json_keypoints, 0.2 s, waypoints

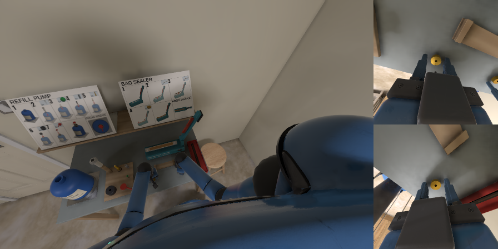R 383 -98 22, 0 0 -100, 85 -53 0, 42. L 397 114 22, 0 0 -100, 11 -99 0, 42. Base. Camera 99 -26 968, 56 -21 -80, -35 -94 0
{"right": {"points": [382.3, -98.3, 141.9, 356.4, -81.6, 21.9, 409.0, -114.5, 22.0]}, "left": {"points": [397.1, 113.9, 142.4, 400.8, 82.7, 22.5, 394.0, 144.4, 22.3]}, "base": [0.0, 0.0, 0.000]}

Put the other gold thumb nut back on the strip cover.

{"right": {"points": [382.2, -98.3, 133.9, 357.2, -82.1, 13.9, 408.1, -113.9, 14.0]}, "left": {"points": [396.7, 113.9, 134.4, 400.6, 82.7, 14.5, 394.2, 144.5, 14.3]}, "base": [0.1, -0.1, 0.000]}
